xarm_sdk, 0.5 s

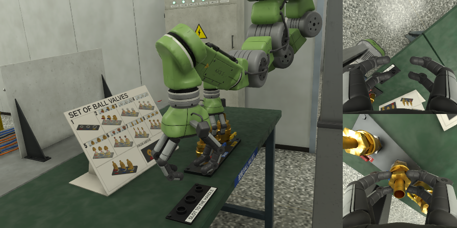R 301 97 90, 0 0 -100, 71 -71 0, 27, tips 18 -23 130, 18 20 130, -18 20 130, -18 -20 131. L 134 641 221, 0 0 -100, 67 74 0, 37, tips 19 27 130, 18 -26 131, -18 -26 130, -18 26 131. Base. Camera -140 1168 532, 48 -83 -29, -87 -48 -8
right.set_servo_cartesian([300.7, 97.4, 89.6, -179.9, 0.2, 45.0])
right.set_gripper_position(181)
right.move_thumb(18.1, -22.9, 129.8)
right.move_index(18.4, 19.9, 130.4)
right.move_middle(-18.4, 20.2, 130.5)
right.move_ring(-18.4, -20.0, 130.9)
left.set_servo_cartesian([133.9, 641.4, 220.6, -179.8, 0.2, 137.8])
left.set_gripper_position(249)
left.move_thumb(18.7, 26.5, 130.3)
left.move_index(18.4, -26.4, 130.6)
left.move_middle(-18.4, -26.2, 130.1)
left.move_ring(-18.4, 26.4, 130.8)
base.move(0.0, 0.0, 0.0)

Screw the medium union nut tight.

right.set_servo_cartesian([300.4, 97.9, 89.8, -179.9, 0.0, -20.3])
right.set_gripper_position(75)
right.move_thumb(18.0, -15.2, 126.5)
right.move_index(18.4, 7.0, 122.9)
right.move_middle(-18.4, 6.4, 123.0)
right.move_ring(-18.4, -6.0, 122.9)
left.set_servo_cartesian([133.8, 641.7, 220.5, -179.8, 0.1, 137.8])
left.move_thumb(18.7, 25.7, 130.1)
left.move_index(18.4, -26.5, 130.6)
left.move_middle(-18.4, -26.3, 130.0)
left.move_ring(-18.4, 26.1, 130.7)
base.move(0.1, -0.1, 0.0)
